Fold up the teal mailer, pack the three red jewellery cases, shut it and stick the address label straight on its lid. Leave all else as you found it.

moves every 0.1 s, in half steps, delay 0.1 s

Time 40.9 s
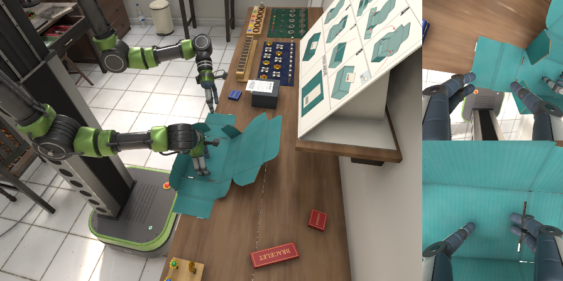C550 R482693384520598495492497400060t500461646i512538647m488538647e384627366 L489679450512594469496469405060t500540646i512463646m488462646e398628473

L464562610459454511500
L471550587468462510500
L482532554481476506500
hold
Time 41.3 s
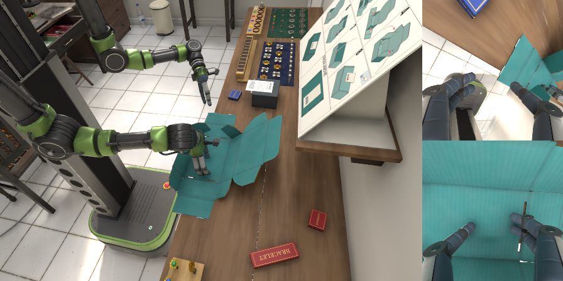C550 R482693384520598495492497400060t500461646i512538647m488538647e384627366 L483689469517585450523447418060t500540646i512463646m488462646e395628474

Rt500501500
hold
hold
L501526497
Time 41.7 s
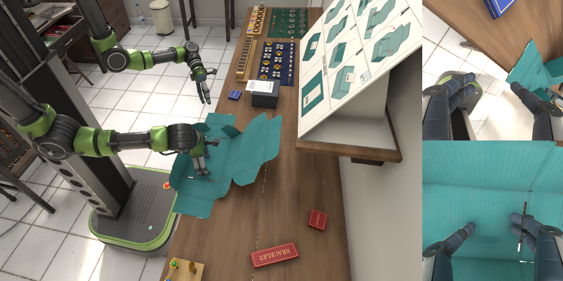C550 R482693384520598495492497400060t500461646i512538647m488538647e384627366 L482691472519583447528444422060t500540646i512463646m488462646e396628474

L501552496
L500574494
L500582494
L499584492
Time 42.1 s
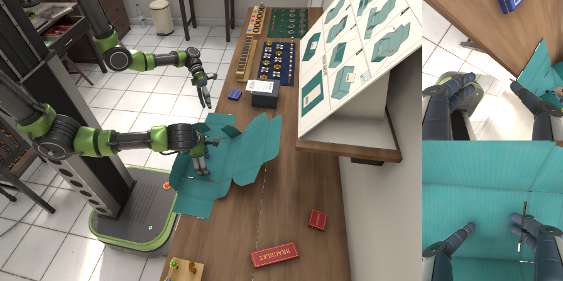C550 R482693384520598495492497400060t500461645i512538647m488538647e384627366 L482699472519583447528444422060t500540646i512463646m488462646e398628475

Rt500501501 L501580489
L498562469
L497536453500502500500
L499492456500508500500
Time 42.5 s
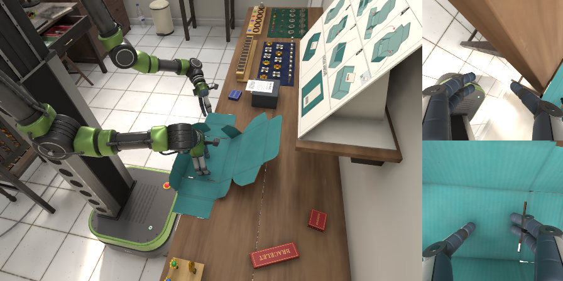C550 R482693384520598495492497400060t500461646i512538647m488538647e384627366 L482712469519583447528444422060t500540646i512463646m488462646e403627478

L506450473497514499500
Rm500499500 L509422482497522499500
Rt500498500 L513412481499528496500
Rm500497500 L516410478499532496500t500502499
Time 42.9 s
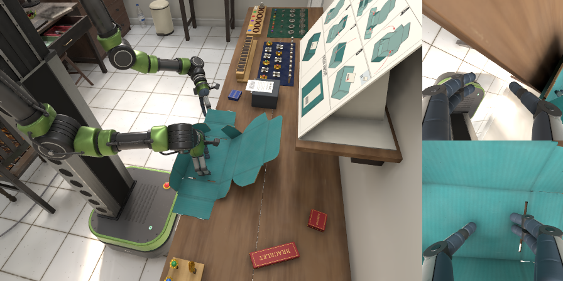C550 R482693384520598495492497400059t500463646i512538647m488540647e384627366 L483704464515582445521443421058t500538646i512463646m488462646e402628477

L519410473500534494500
Rt500498501 L517414463500534494500t500502499
L517418455501532491500t500502500
Rt500498501m500497500 L516422445503528491500
